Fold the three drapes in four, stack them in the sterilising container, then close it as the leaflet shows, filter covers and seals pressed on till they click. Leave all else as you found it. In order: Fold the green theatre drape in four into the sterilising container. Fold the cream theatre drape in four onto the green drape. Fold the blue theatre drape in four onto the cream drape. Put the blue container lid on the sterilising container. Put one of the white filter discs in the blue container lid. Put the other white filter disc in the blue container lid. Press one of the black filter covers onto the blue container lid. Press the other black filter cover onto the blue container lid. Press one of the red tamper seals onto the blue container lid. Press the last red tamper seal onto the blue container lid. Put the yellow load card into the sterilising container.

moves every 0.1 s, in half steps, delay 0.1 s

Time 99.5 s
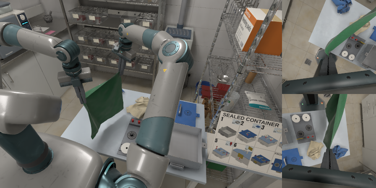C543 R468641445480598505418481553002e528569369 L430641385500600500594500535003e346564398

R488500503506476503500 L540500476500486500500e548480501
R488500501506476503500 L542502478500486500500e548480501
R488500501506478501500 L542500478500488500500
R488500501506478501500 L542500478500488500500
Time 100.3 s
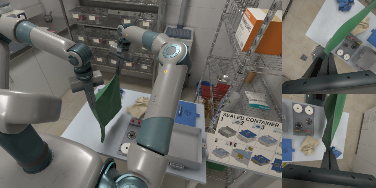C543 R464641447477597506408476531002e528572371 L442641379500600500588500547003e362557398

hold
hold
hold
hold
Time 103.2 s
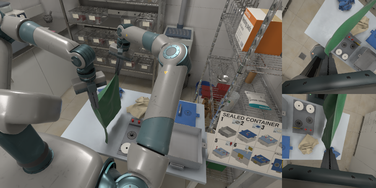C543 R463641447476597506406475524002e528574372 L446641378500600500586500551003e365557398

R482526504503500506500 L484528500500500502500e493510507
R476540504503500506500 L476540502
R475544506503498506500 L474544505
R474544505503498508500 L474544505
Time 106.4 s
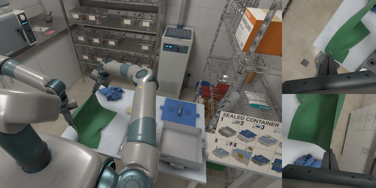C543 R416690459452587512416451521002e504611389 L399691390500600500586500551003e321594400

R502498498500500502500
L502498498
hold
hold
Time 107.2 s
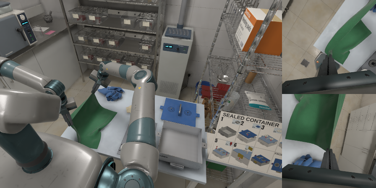C543 R415691460451586512416450521002e503613389 L398691390499600500586500551003e319594399

R456496520503502514500 L458498520
R454498521503502514500 L456498522e440536464
R456496520505500514500 L454498523
R456498520505500512500 L456498520500498500500
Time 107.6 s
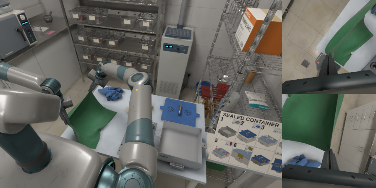C543 R408691463446583514420444521002e498617389 L391691394500600500586500551003e311597394

R458496520505500512500 L458498520
R469496513 L469498513
hold
hold
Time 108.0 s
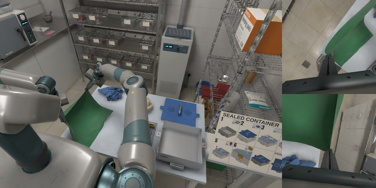C543 R401691467441579515423439520002e492622390 L384691397500600500586500551003e303602387

hold
R504498496500500502500
R502498496
hold
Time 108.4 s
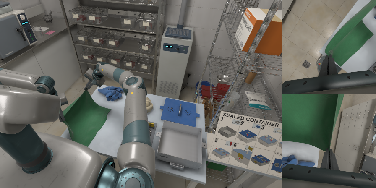C543 R400691467440579516424438519002e492623390 L384691398500600500586500551003e303602387

R507500493 L506502495
R519506490500500502500 L517508490
R531512485 L527514487
R539516484500500504500 L533518485
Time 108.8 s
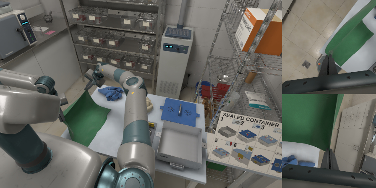C543 R400691467440579515424438520002e493623390 L384692397500600500586500551003e303602387

R538518482500500504500 L534520483
R538518480500500504500 L532520483
R536516480502500504500 L532520483
R538516480502500504500e546508496 L532518483
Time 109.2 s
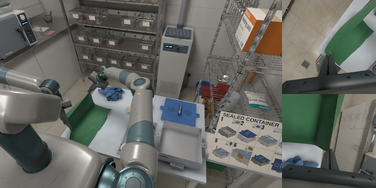C543 R407695465439577516425437520002e502624389 L389695395500600500586500551003e309603393

R538518480500500504500e544514494 L534518483500502498500
R538518480500500504500e542516494 L534520483
R538520482500500504500e541520492 L534522483
R538524482500500504500e539522492 L532526483500500500500
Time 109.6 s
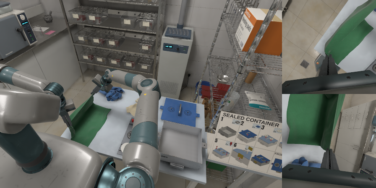C543 R412698462437576516426435519002e510625389 L394698393500600500586500551003e314603398

R538526482501500506500e539526492 L532528483
R536528482 L532532483
R536528482 L534532483
R536530482502500504500 L534532483
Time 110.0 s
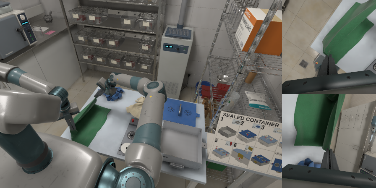C543 R418702460435574517428433519002e517628387 L399703391500600500586500551003e321606403

R536530482502500504500 L534532483e549518531
R538530482 L532532483
R538530482500500504500 L532532483
R538530482500500504500 L532534483
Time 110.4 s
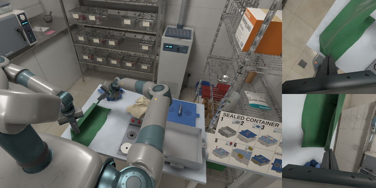C543 R424707458434573518429432519002e523631385 L405709389500600500586500551003e329609408

R534532483 L532534483
R533530485502500504500 L531536485
R531532485 L531536485
R531534485 L529538487
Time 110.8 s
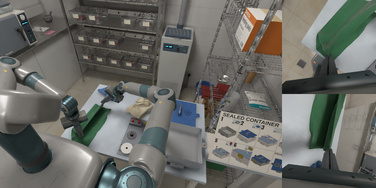C543 R430713455433572518430431518002e529635383 L410714386500600500586500551003e337613412

R531534487500500502500 L529536487
R531534487 L527536487
R531534487500500502500 L529536485
R533534487 L529538485
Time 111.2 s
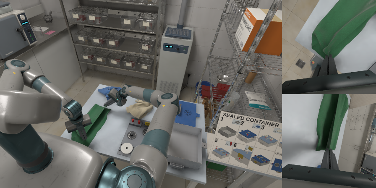C543 R434718453432571518431430518002e533640381 L414720385500600500586500551003e343619415

R527528487 L525532488
R517516492
hold
hold
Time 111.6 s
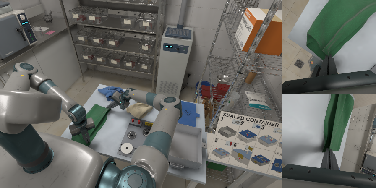C543 R438723452432571518432429518002e536644379 L418726383500600500586500550003e349624417

hold
R504500498 L505500493
R508502497 L511502491
R510502495500498502500 L515502488
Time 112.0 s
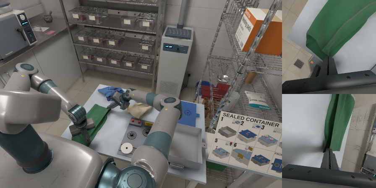C543 R439724452432571518432429518002e536644379 L418726383500600500586500551003e349624417

R512502495 L517502488
hold
L507500491
L501500494500498500500
